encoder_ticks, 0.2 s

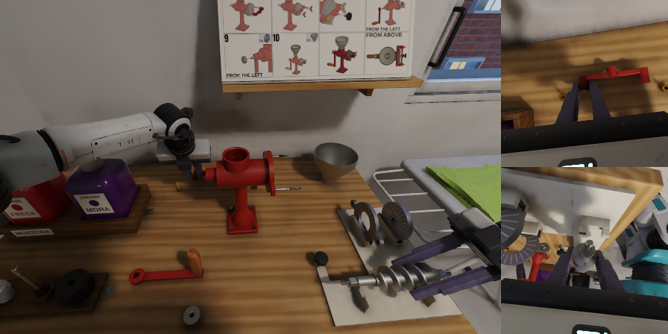R joints 102 96 -119 104 -41 73 -98, 324 -328 57, 1 78 -62, -100 2 1, 45. L joints 91 14 -102 57 -101 63 -133, 694 112 37, 41 0 -91, -1 -100 0, 20. Torso joints 354. Base. Head -6 38. Camera 157 -9 478, 79 -8 -61, -10 -100 0
3205,3146,689,3227,1576,2874,938,45,3080,2209,888,2698,902,2766,535,20,354,0,0,2048,1984,2478

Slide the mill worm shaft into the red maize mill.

3227,3110,744,3213,1601,2902,1006,35,3116,2287,898,2830,925,2820,600,1,355,0,0,2048,1984,2479
